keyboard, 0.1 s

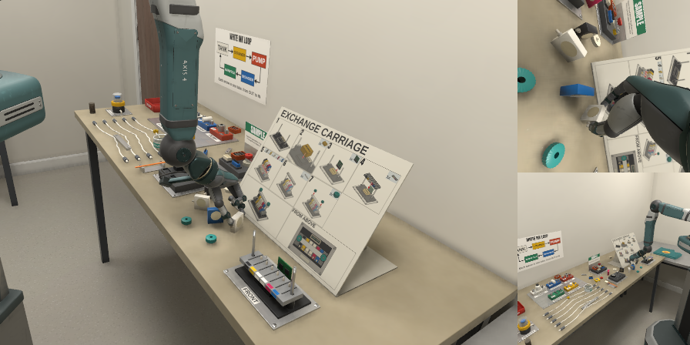R -21 506 834, 41 88 -22, 48 0 88, 23, tips 15 20 124, 15 73 125, 6 44 74. Base. Camera 541, 3 42 91, 100 -7 0

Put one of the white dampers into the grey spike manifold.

> x15 thumb 0 4 -1 index 1 -4 -1 middle 0 0 -2
